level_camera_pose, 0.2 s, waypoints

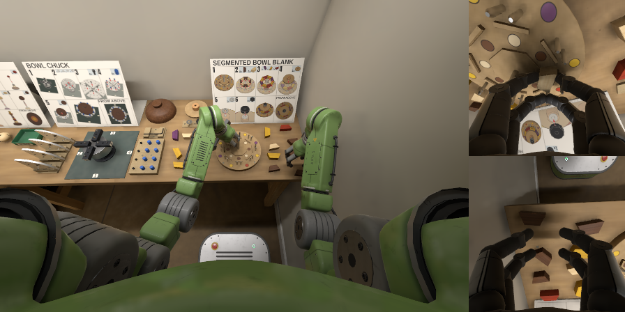R 265 647 342, 0 100 0, -100 0 0, 37, tips 18 -27 146, 18 27 146, -18 27 146, -18 -27 146. L -18 667 471, 25 92 31, -83 4 56, 19, tips 18 17 146, 18 -18 147, -18 -6 143, -18 6 143. Base. Head 0 60. Camera 714, 0 87 49, 100 0 0
R566662336500600500400500500037t500500500i500500500m500500500r500500500 L496667368525592531417504556019t500500500i500500500m500500500r500500500 B500500500 E500500

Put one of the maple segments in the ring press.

R567662338500600502400500505035i500497500m500497500r500503500 L496667368525592531417504555004t500493498i500510497m500503499r500497499
